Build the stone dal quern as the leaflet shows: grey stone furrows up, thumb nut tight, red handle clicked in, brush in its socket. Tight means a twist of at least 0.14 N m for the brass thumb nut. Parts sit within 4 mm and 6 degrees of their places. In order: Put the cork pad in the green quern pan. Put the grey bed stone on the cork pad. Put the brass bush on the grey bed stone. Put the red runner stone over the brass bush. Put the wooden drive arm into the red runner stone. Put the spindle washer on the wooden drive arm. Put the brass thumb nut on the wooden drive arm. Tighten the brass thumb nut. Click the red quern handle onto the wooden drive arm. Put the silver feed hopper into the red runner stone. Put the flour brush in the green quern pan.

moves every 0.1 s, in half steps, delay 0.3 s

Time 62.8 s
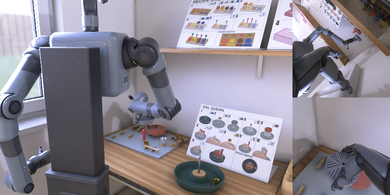C513 R497623616474593527569499572096t514490621i530616619m506619620r482612617e529574502 L384624517489467594403522496096t517513622i529394623m506393625r482393621e373557455

R553474412500524500500e517500419
R553474412500524500500e514496420
R551476412501526498500e512490422
R551476412501526498500
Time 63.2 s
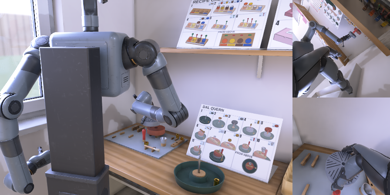C513 R509619597479593531581499558096t514490621i530616619m506619620r482612617e533575484 L384624517489467594403522496096t517513622i529394623m506393625r482393621e373557455

R551474412500524500500
R551474412498524499500
R550476414499524497500e504474425
R552476414501526498500e504468425
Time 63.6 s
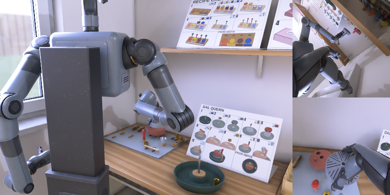C513 R520614578485593535591499542096t514490622i530616619m506619620r482612617e535572466 L384624517489467594403522496096t517513622i529394623m506393625r482393621e373557455

R552476414501526498500e498466423
R550476414501524498500e495462427
R543478422500522500500e493462434
R539478433499520497500e491464446
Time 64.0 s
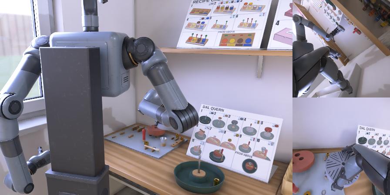C513 R532610560492593537597498524096t514490622i530616619m506619620r482612617e535566449 L384624517489467594403522496096t517513622i529394623m506393625r482393621e373557455

R532482448499516497500e493470459
R522486461501510498500
R511492479500506500500
hold
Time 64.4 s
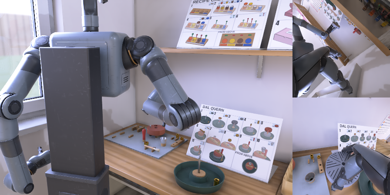C513 R541606545498593538600498510096t514490622i530616619m506619620r482612617e534558437 L384624517489467594403522496096t517513622i529394623m506393625r482393621e373557455

hold
R498496499499500497500
hold
hold
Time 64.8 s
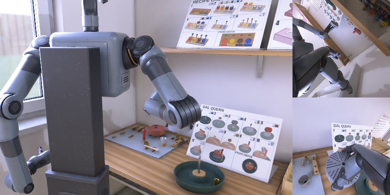C513 R542605542499593538600499507096t514490622i530616619m506619620r482612617e533556434 L384624517489467594403522496096t517513622i529394623m506393625r482393621e373557455

B500500499
B500500492
B500500478
B500500461
R501494496 L500500500 B500500447
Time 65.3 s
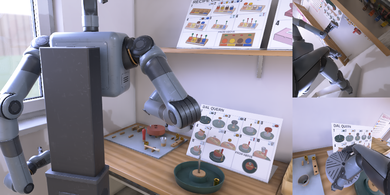C513 R542606542499593537600498507096t514490622i530616619m506619620r482612617e533556434 L384624517489467594403522496096t517513622i529394623m506393625r482393621e373557455

B500500438
R499494496 B500500432
B500500429
B500500429
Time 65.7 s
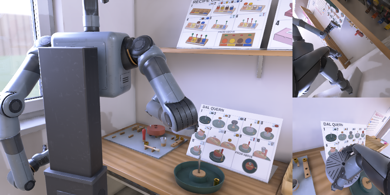C513 R550606529504593537600498494096t514490622i530616619m506619620r482612617e526556421 L389624524500467594403522508096t517513622i529394623m506393625r482393621e370557466

B500500433
B500500441
B500500452
B500500466
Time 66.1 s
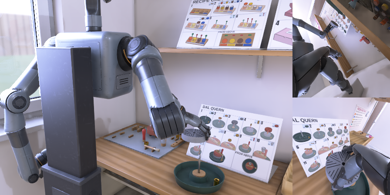C513 R558606506512593536596498473096t514490622i530616619m506619620r482612617e512556405 L401624535520467592407522529096t517513622i529394623m506393625r482393621e369557481

B500500482
R498494502
R499496504
R498496502 L498500500
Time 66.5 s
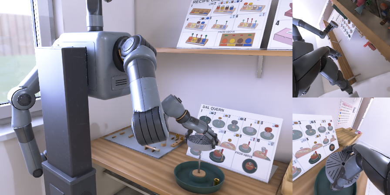C513 R561606490516593534592498461096t514490622i530616619m506619620r482612617e503556398 L408624540532467589411522541096t517513622i529394623m506393625r482393621e370557490

hold
hold
R494514499
R492532499
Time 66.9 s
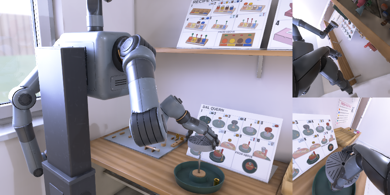C513 R561606490516593534592498461096t514490622i530616619m506619620r482612617e503556398 L408624540533467589411522541096t517513622i529394623m506393625r482393621e370557490

R494532501
R496522501
R498508500
R498498498
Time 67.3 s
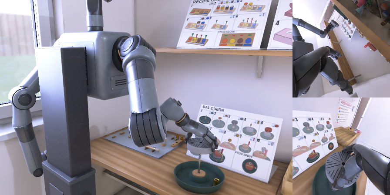C513 R560611490516593534592498461096t514490622i530616619m506619620r482612617e502557399 L408624540532467589411522541096t517513622i529394623m506393625r482393621e370557489

hold
hold
hold
hold
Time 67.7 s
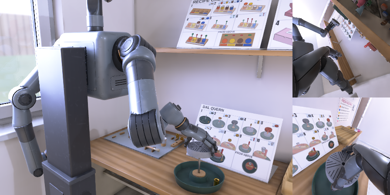C513 R560613491516593534592498461096t514490622i530616619m506619620r482612617e502558399 L408624540532467589411522541096t517513622i529394623m506393625r482393621e370557490

hold
R498498498502500498500
R497500496503500495500
R495502497503500495500
R496502499
R498504498
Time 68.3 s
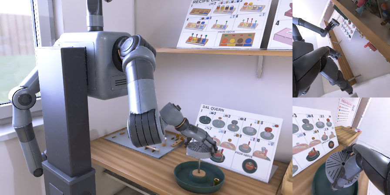C513 R560614490518592535592497461096t514490622i530616619m506619620r482612617e501557399 L408624540532467589411522541096t517513622i529394623m506393625r482393621e370557490

R500502498e504498499
R500502498e504500499
R498502500e502500502
R498500500e500500502
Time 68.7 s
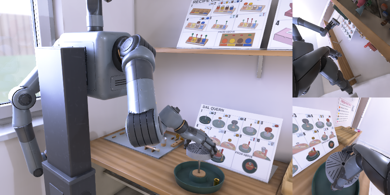C513 R559616490519591536592497461096t514490622i530616619m506619620r482612617e501557399 L408624540532467589411522541096t517513622i529394623m506393625r482393621e370557490

hold
hold
hold
hold
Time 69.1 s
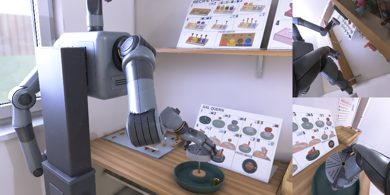C513 R559617490519592536592497461096t514490622i530616619m506619620r482612617e501557399 L408624540532467589411522541096t517513622i529394623m506393625r482393621e370557490

hold
R498494498
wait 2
R498506498
R498520498
R498534500
R498542500502502498500e501512510
R498550500e504512512
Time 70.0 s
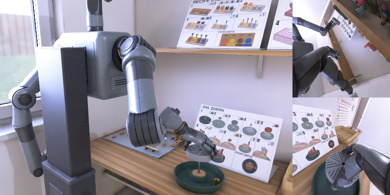C513 R559618490519592536592497461096t514490622i530616619m506619620r482612617e501558399 L408624540532467589411522541096t517513622i529394623m506393625r482393621e370557490

R500552500
R500546500
R498536498
R498526498
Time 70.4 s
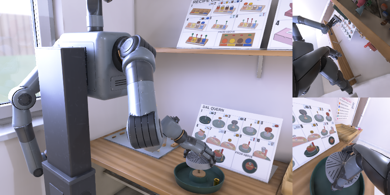C513 R559629490520591536592496460096t514490622i530615619m506619620r482612617e501561402 L408624540532467589411522541096t517513622i529394623m506393625r482393621e370557489

R498514498
R500504498
hold
R500498500498500500500
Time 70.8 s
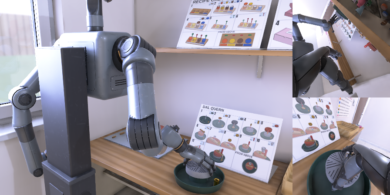C513 R559638490520591536592496460096t514490622i530614620m506619620r482612617e500563404 L408624540532467589411522541096t517513622i529394623m506393625r482393621e370557490

hold
hold
R500502500t501525504i499494502m500489502r501490503
Rt500508502i500498501m500496501r500496501
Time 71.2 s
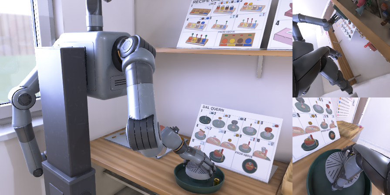C513 R559638490520591536592496460096t514490622i530614620m506619620r482612617e500563405 L408624540532467589411522541096t517513622i529394623m506393625r482393621e370557490

Rt500499500i500501500m500501500r500501500
R500498500t500499499i500501499m500501499r500501499
R498484500t500498500i500501499m500502499r500502499
R498468500t500498499i500502498m500502498r500502498e504488487
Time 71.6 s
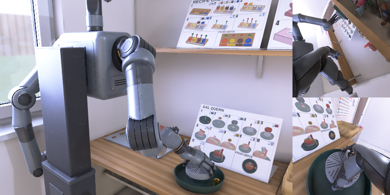C513 R559638490520591536592496460096t514489621i530616619m506620619r481612617e500563405 L408624540532467589411522541096t517513622i529394623m506393625r482393621e370557490

R498450502t500495497i501506495m500506494r500505497e506484485
R499438504t502487492i501509493m500505494r499508494e502486486
R498428512t502487492i501506495m500502497r499508495e502492490
R497422521t502490496i500502498e504498497
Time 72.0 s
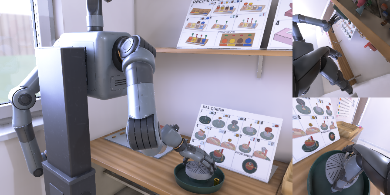C513 R559633490520591536592496460096t514486621i530617617m506622618r481615616e501561403 L408624540532467589411522541096t517513622i529394623m506393625r482393621e370557490

R499430522t501490496m500498500e505502503
R499444518e505504505
R499468510t500496497m500499500
Rt500498498
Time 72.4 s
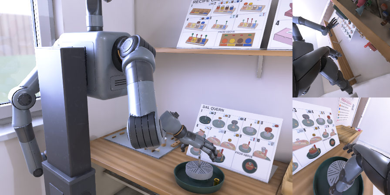C513 R559617493520591536592496460096t516476616i531624612m506626613r480623610e501560402 L408624540532467589411522541096t517513622i529394623m506393625r482393621e370557490

Rt500499499
hold
hold
hold
